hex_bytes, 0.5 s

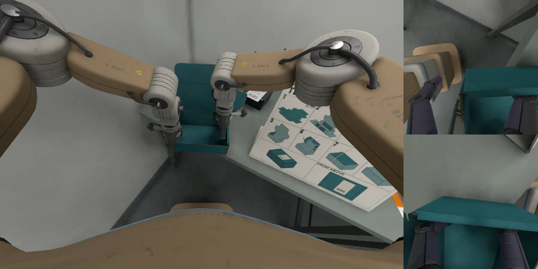R 90 498 352, 6 100 0, -1 0 -100, 29, tips 0 -31 146, 0 14 141. L -112 501 287, -7 100 4, 9 -3 100, 113, tips 0 65 146, 0 -64 147. Base. Head 0 55. Camera 528, 0 82 57, 100 0 0

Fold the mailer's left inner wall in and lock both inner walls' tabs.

8048028038008008006708007EC80D8009087FA80180480280080080039D800800800800800800800800800800800
